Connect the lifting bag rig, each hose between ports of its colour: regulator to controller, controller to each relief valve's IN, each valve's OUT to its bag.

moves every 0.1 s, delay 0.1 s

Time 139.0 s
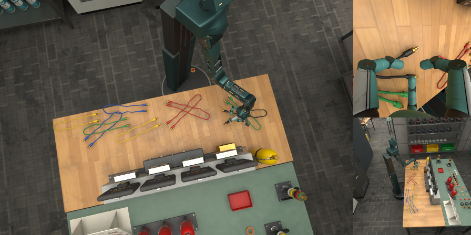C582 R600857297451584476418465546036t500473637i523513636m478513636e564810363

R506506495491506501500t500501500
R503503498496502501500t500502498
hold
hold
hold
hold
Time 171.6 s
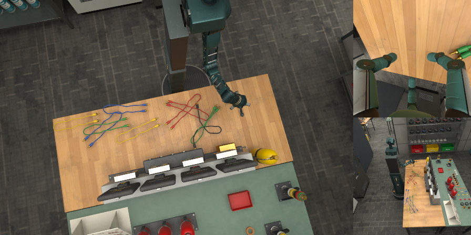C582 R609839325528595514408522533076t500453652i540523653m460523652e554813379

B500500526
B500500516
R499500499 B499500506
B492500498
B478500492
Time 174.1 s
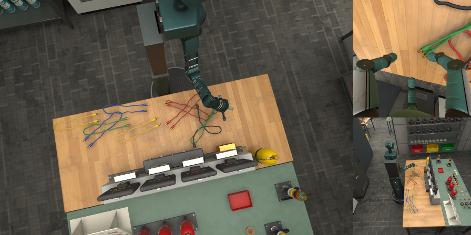C582 R580842317528595514409522534076t500453652i540523653m460523652e525814372

R500523500e500521501
R500522500e500521501
R500516500e501520499
R500507500e501512498
hold
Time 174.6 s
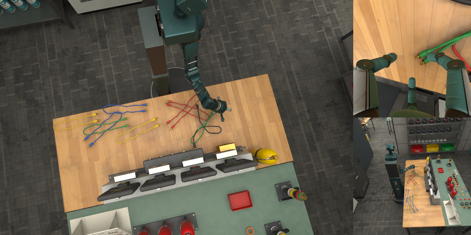C582 R580853317528595514409522534076t500453652i540523653m460523652e525825372

hold
hold
hold
R498501502502502500500
R496501503505504501500
R495502504506505501500
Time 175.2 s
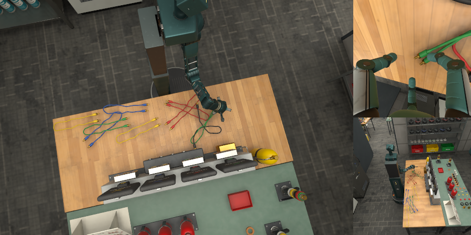C582 R580853317528595515409522535076t500453652i540523653m460523652e525826372

R496502503505505501500
R498502502503503501500
hold
R500500500
hold
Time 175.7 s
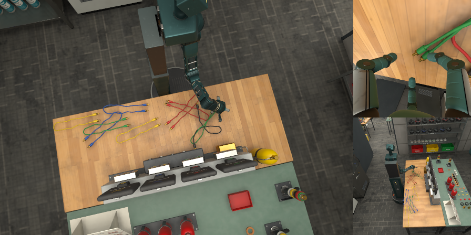C582 R578853318528594520411517542076t500453652i540523653m460523652e525826372

R499502500
R499513499
R499525498
R499524499
R500517500
R500510500
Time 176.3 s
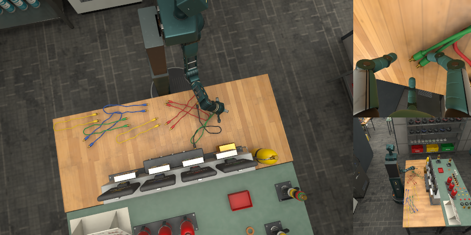C582 R578861318528594520411517542076t500453652i540523653m460523652e524827374

R501506499
R505504495
R511503489
R513502485i503502500
R513500485i502501500
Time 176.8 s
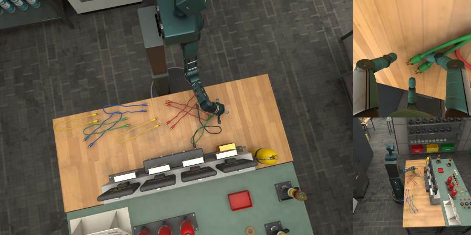C582 R579864315528594520411517542075t500453652i539523653m460523652e525826372

R512500486
R511500487
R503499496i502501501
R495496506
R493487508
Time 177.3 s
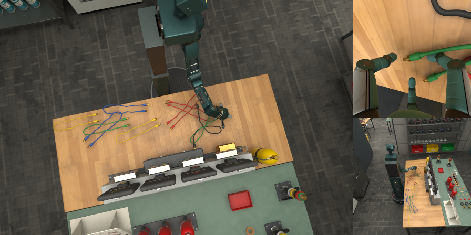C582 R585864309528594520411517542076t500453652i540523652m460523652e529824365

R495480506i499500500
R498485503
R499494501
R500499500
hold
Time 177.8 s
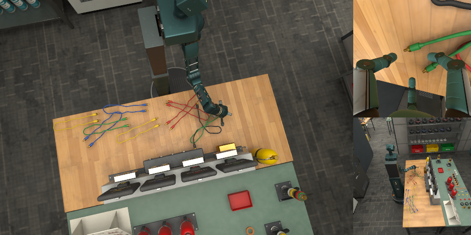C582 R583858312528594520411518542076t500453652i541523653m460523652e528825367

R500498500t500503500i497498499m502499499
R500489499500498499500t500508493i493496492m507496492
R501482497499494497500t500511488i489494486m510494487
R500489493496486493500t500512485i490494485m511494486
R498501490494479490500t500511490i491495491m509495491
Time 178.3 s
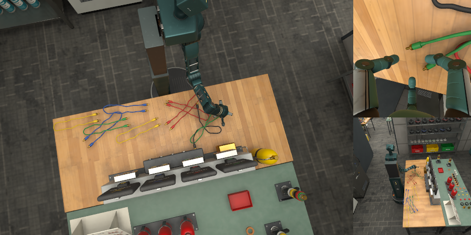C582 R583854311529593520410520539060t500461646i533519646m467519646e528824365

R497506488494476487500i497498496m504497496
R497507489493476486500t500504499i497498499
R497508490493477486500t500502500i496498500m503498500
R497508491493477486500t500497504i494497498m506497498
R496508492492477486500t500506498i483490489m518490489
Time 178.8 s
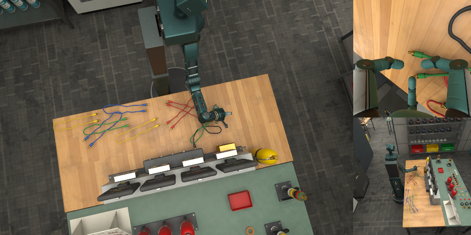C582 R582856306541588524410543496040t500472637i525514637m475514637e527819355

R496509492492479486500t500502499i499500500m501500500
R497507494494483488500
R498504496496488491500
R499502498498494495500
R500501500499498499500
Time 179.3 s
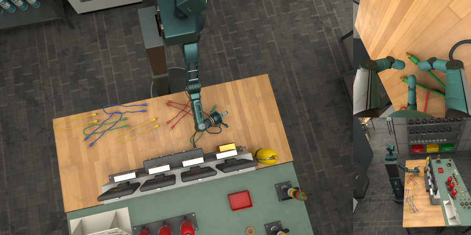C582 R581859302552580530430560461032t500474637i521512636m479512636e527810341

hold
hold
R505510503
R511520506500499500500
R512521507
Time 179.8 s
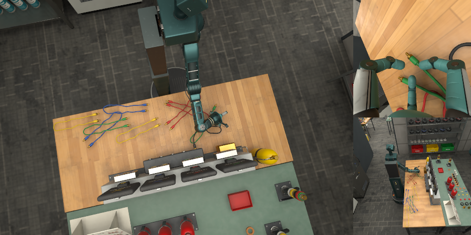C582 R581861303552580530431560459034t500474637i522513636m478513636e527809341

R510517506500499500500
R507513505
R504508503
hold
hold
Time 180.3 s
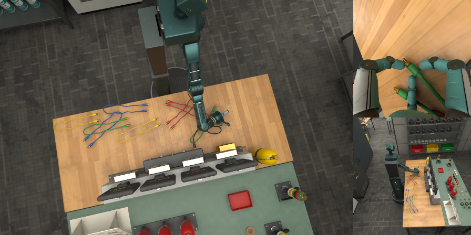C582 R586869306552580532432560458034t500474637i522513636m478513637e530806338

R501502500t500502500i498499500m502499500
R501503500t500508500i493496500m507496500
Rt500506500i496497500m505497500
R500504501t500501499i497498499m503498499
Rt500503498i494497497m506497497
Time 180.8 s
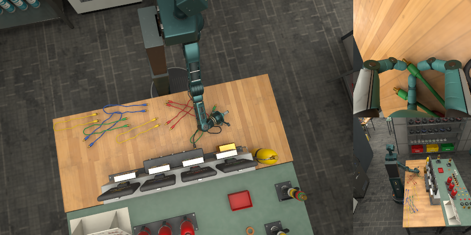C582 R586870305551580531432560458024t500480637i517510636m482510636e530806338

Rt500505497i493496496m507496496
R501504501
R501503501i494497497m506496497
R501499502
R501495502
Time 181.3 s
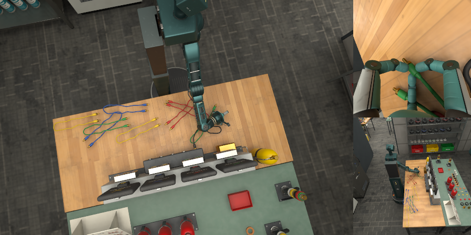C582 R586870305551580531432560458018t500483634i515509635m485509635e531805337

R501489501
R499486500i493496496
R499486501m506497496
R499488501m507497496
R500487500
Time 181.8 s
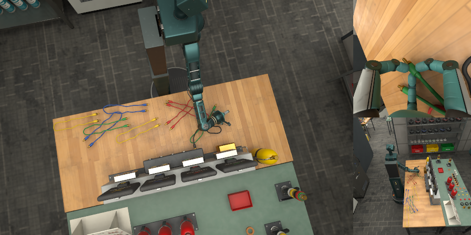C582 R586865306551580531432560458017t500484634i515509635m485509635e530809341

R500486500t500500501
R500491500
Ri493497495
Ri493497495m507497495
Ri493497495m507497495
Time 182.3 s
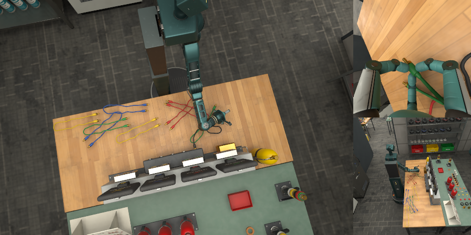C582 R586860306551580532432560458017t500485634i515509635m485509635e529811343

Ri492496495m508496495
R501499498499503497500t500501500i491496494m509496494
R503496495497508494500i491496494m509496494
R503491491495515489500i491496494m509496494
R501486488493520485500i491496494m509496494
R498479489493522483500i491496494m509496494
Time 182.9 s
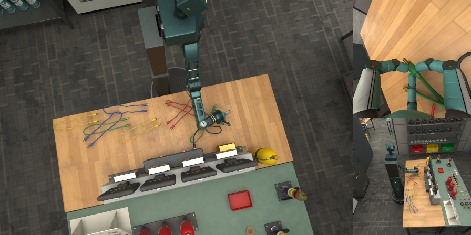C582 R587858303562575521433565464017t500485634i515509635m485509635e526815348

R496472490493523483500i491496494m509496494
R494466492493523483500i491496494m509496494
R491461494492522483500i491496494m509496494
R489454495492522482500i491496493m509497494
R487449496492522482500i491497493m509497494
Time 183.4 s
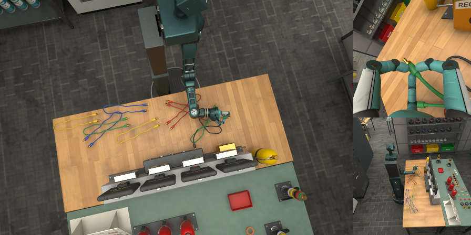C582 R585841296583552481445581480017t500485634i515509635m485509635e520826369

R486445498491522483500i491497493m509497493
R486442499491523485500i490497494m510497494
R487439498491523486500t500500501i490497494m510497494
R487439497490523488500i490497494m510497494
R488440495489524490500i490497493m510497494
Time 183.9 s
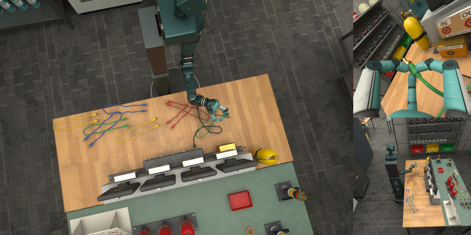C582 R578809294578521441464592486017t500485634i515509635m485509635e517830389

R488442493488525492500i490497493m510497494
R488445492488526494500i490497493m510497494
R487448492488527495500i490497493m510497494
R487452493488528497500i490497493m510497494
R487456495489527498500i490497493m510497494
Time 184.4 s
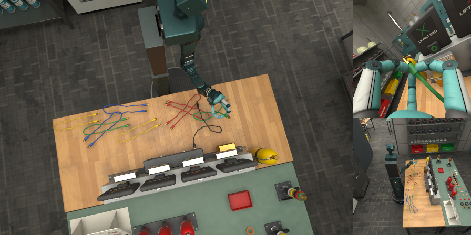C582 R570778289543496410469593481017t500485634i515509635m485509635e518830391

R487459497490527499500i490497493m510497494
R486463499490528500500i490497493m510497494
R486465502491528501500i490497493m510497493
R487467505491528501500i490497493m510497493
R488470508492528502500i490497493m510497493
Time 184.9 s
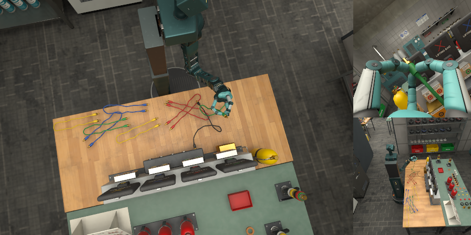C582 R561756288493477403460590482017t500485634i515508635m485509635e528828381

R489473510493528503500i490497493m510497493
R490475511493527504500t500500501i490497493m510498494
R491475512494527505500i490497493m510498494
R492475513495528506500i490497493m510498494
R493476513495528507500i490497493m510497494
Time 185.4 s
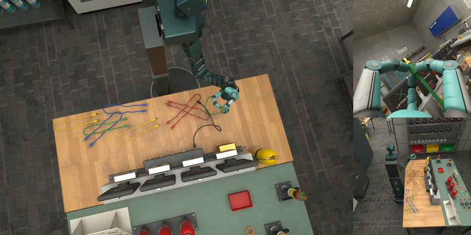C582 R554741294448463423448585494017t500484635i515508635m485509635e541823371

R495477511495527509500i490497493m510498494
R496478510496527509500i490497493m510498494
R497478509497527510500i490497493m510498494
R498478508497526511500i490497493m510498494
R498479506497526511500i490497493m510498494
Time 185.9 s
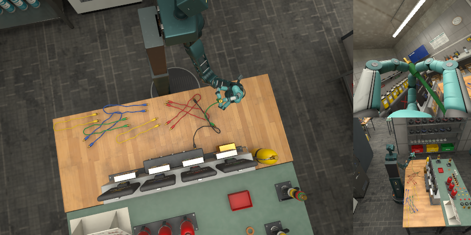C582 R550728301424447462438576518017t500484635i515508635m485509635e549816362

R499480503498526511500i490497493m511497493
R500480501499526512500i490497493m511497493
R500480500499526513500i490498493m510498494
R500481499499526513500i489497493m510498494
R499482497499525512500i489497493m510498493
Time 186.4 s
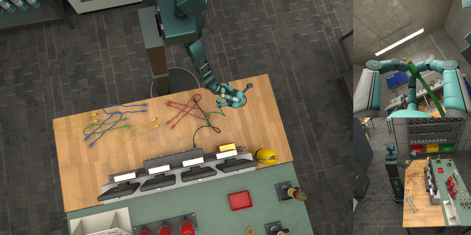C582 R550716304429430502438564546017t500484635i515508635m485509635e550810352

R499482496499526512500i490498494m510498494
R500483495499526513500i490498494m510498494
R500484495499526513500i490498493m510498494
R500484495499526512500i490498493m510498494
R500484496499526511500t500500499i489498493m510498494
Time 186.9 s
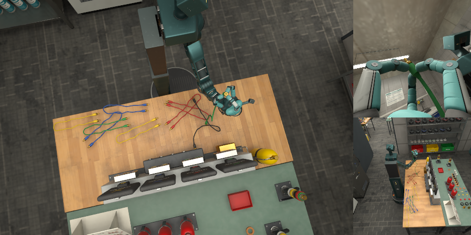C582 R551706303457416533455552572017t500484635i515508635m485509635e544805342

R500485496498526511500i490498494m510498495
R500485496498526511500i490498494m510498494
R500486497498525510500i490498494m510498494
R500491499498515506500t500503498i493496496m507496496
R500497500499505502500
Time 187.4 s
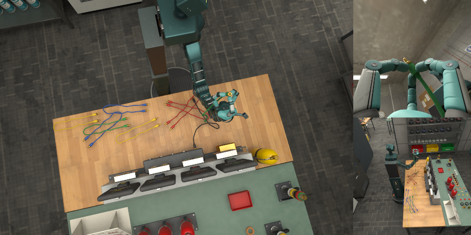C582 R552698301495413549484549586017t500484635i515508635m485509634e537801335

hold
Rt500501499i492496495
Rm508496495
hold
R500498500500503501500
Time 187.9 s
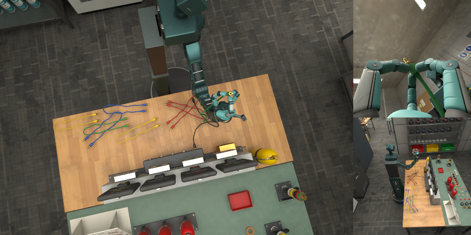C582 R553697301499413550487549586016t500486633i515509635m485509635e536801334

R501492500498513505500t500500501
R502487500496523509500i492496495
R501486500495527509500i492496495m508496495
R501486501494527509500i492496495m508496495
R502486502493527508500i492496495m508496495
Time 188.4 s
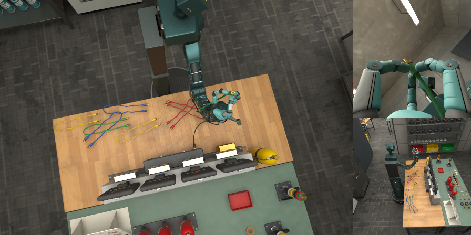C582 R554693301522417551507553584016t500486633i515509635m485509635e532798331

R503487502493527507500i492496495m508496495
R503488502493527507500i491496495m508496495
R501487502492527507500t500499501i491496495m508496495
R500486501492527506500i491496495m509496495
R499487501492525504500i491496494m509496495
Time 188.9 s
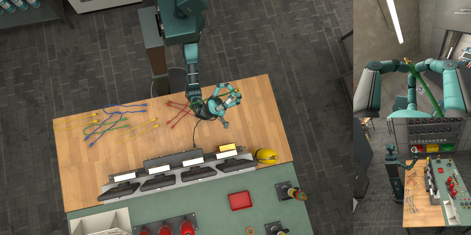C582 R556687301558429540537567564016t500486634i515508635m485509635e525794326

R499490501493520503500i491496495m509496495
R499493500496514502500i491496495m508497495
R500496501498507501500i491496495m508497495
R500499501t500502498i493496495
hold
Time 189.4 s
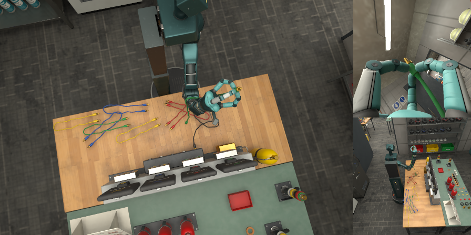C582 R556682301573436526551575542016t500485634i515508635m485509635e521791324

hold
hold
Rt500500501
Ri492496495
hold
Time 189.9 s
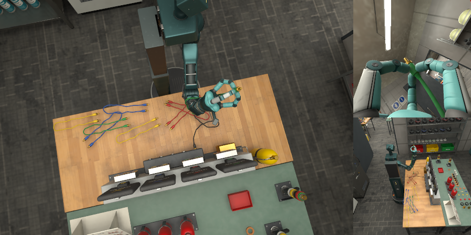C582 R556682301573436526551575542015t500486633i515508635m485509635e521791324

hold
hold
hold
Rm508496495
Rm508496495
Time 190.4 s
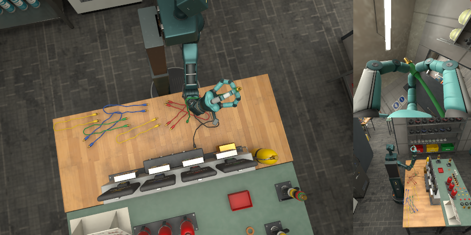C582 R556682301573436526551575542015t500486633i515508635m485509635e521791324

Ri492496495m508496495
Ri492496495m508496495
Ri492496495m508496495
Ri492496495m508496495
Ri492496495m508496495
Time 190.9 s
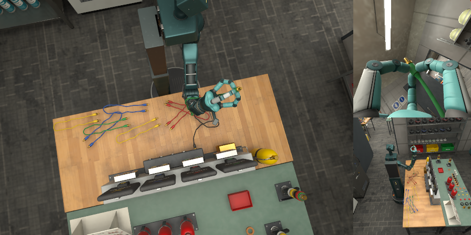C582 R556682301573436526551575542015t500486633i515508635m485509635e521791324

Ri492496495m508496495
Ri492496495m508496495
Ri492496495m508496495
Ri492496495m508496495
Ri492496495m508496495
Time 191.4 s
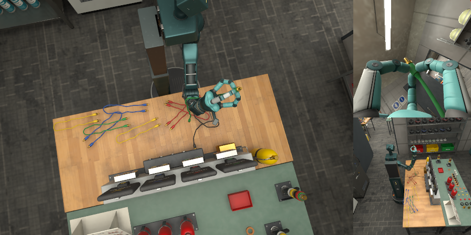C582 R556682301573436526551575542015t500486633i515508635m485509635e521791324

Ri492496495m508496495
Rt500499501i492496495m508496495
Ri492496495m508496495
Ri492496495m508496495
Ri492496495m508497495
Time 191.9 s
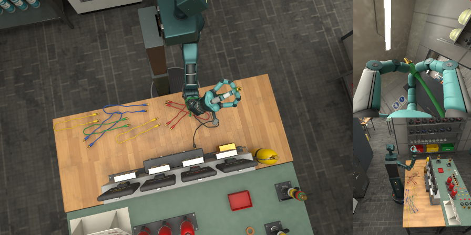C582 R556682301573436526551575542016t500485634i515508635m485509635e521791324

Ri492496495m508497495
Ri492496495m508497495
Ri492496495m508497495
Ri492496495m508497495
Ri492497495m508497495
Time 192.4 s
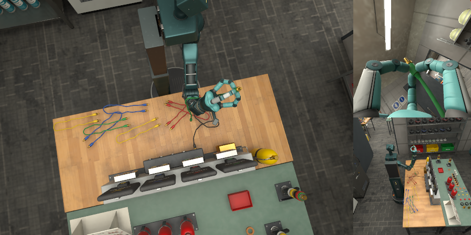C582 R556682301573436526551575542016t500485634i515508635m485509635e521791324

Ri492497495m508497495
Ri492497495m508497495
Ri492497495m508497495
Ri492497495m508497495
Ri492497495m508497495
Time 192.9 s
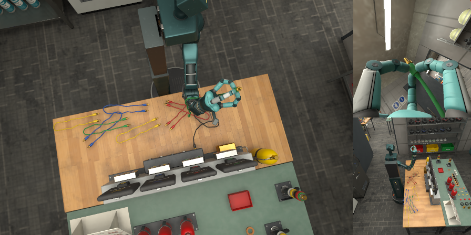C582 R556682301573436526551575542016t500485634i515508635m485509635e521791324

Ri492497495m508497495
Ri492497495m508497495
Ri492497495m508497495
Ri492497495m508497495
Ri492497495m509497495
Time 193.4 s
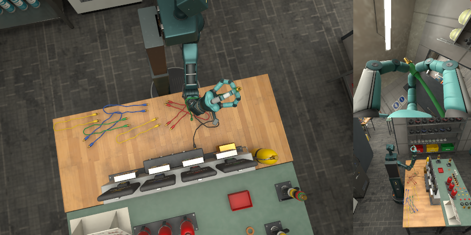C582 R556682301573436526551575542016t500485634i515508635m485509635e521791324

Ri492497495m509497495
Ri492497495m509497495
Ri492497495m509497495
Ri492497495m509497495
Ri492497495m509497495
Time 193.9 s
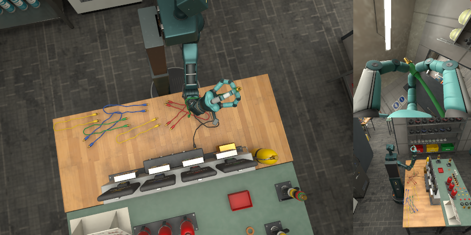C582 R556682301573436526551575542016t500485634i515508635m485509635e521791324

Ri492497495m509497495
Ri491497495m509497495
Ri491497495m509497495
Ri491497495m509497495
Ri492497495m509497495
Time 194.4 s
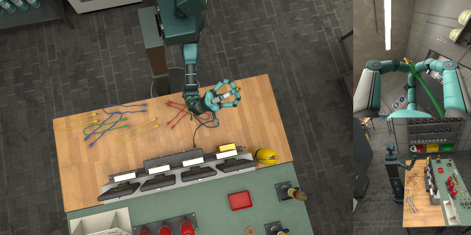C582 R556682301573436526551575542016t500485634i515508635m485509635e521791324

Ri491497495m509497495
Ri491497495m509497495
Ri491497495m509497495
Ri491497495m509497495
Ri491497495m509497495
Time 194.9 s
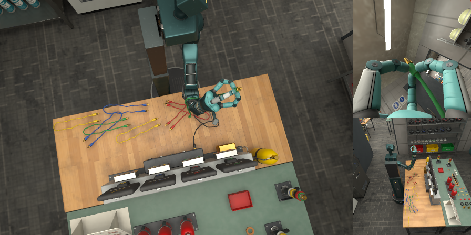C582 R556682301573436526551575542016t500485634i515508635m485509635e521791324

Ri491497495m509497495
Ri491497495m509497495
Ri491497495m509497495
Ri491497495m509497495
Ri491497495m509497495
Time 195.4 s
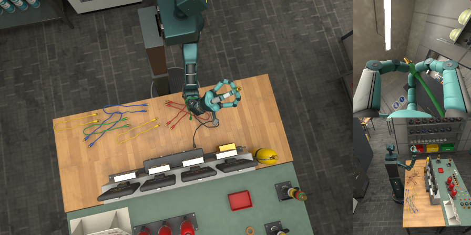C582 R556682301573436526551575542016t500485634i515508635m485509635e521791324

Ri491497495m509497495
Ri491497495m509497495
Ri491497495m509497495
R501499504500497499500i491497495m509497495
R503498508500494499500i491497495m509497495
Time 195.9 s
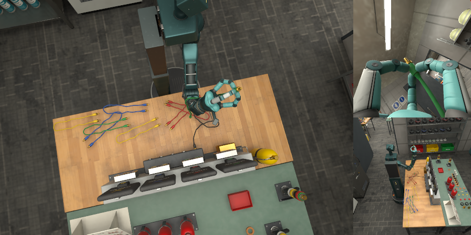C582 R556682301573436526551575542016t500485634i515508635m485509635e521791324

R506498514500488498500i491497495m509497495
R508497520500482498500i491497495m509497495
R508496522501479498500i491497495m509497495
R507496523501478497500i491497495m509497495
R505497522501478497500i491497495m509497495
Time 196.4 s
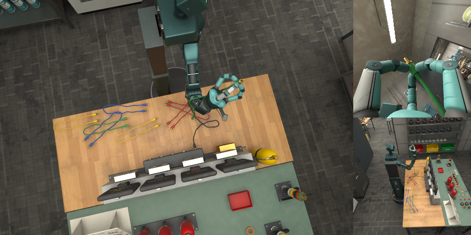C582 R559681309562434543541573554016t500485634i515508635m485509635e526791324

R503497521500478497500i491497495m509497495
R502496520500478497500i491497495m509497495
R501497519500478498500i491497495m509497495
R500498518500478498500i491497495m509497495
R498498517500479498500i491497495m509497495
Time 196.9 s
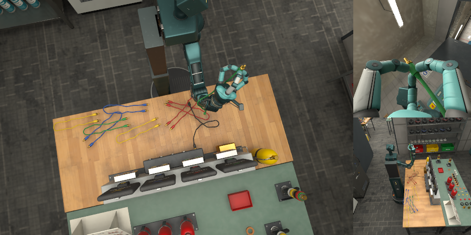C582 R560679321535431563518571568016t500485634i515508635m485509635e535790326

R497498516501479498500i491497495m509497495
R497498514501478498500i491497495m509497495
R497498512500478497500i491497494m509497494
R496498511500479497500i491497494m509497494
R496499509500479498500i491497495m509497495
